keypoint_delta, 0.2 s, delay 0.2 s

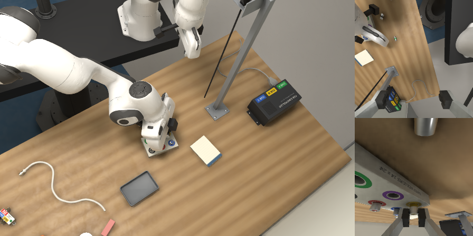R 124 1225 528, 41 91 -10, 25 0 97, 13. L 148 972 757, -1 100 -1, -27 1 96, 80. Camera 1262, 12 90 43, 99 -13 0

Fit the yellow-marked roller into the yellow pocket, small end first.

R500505501497499485504499512
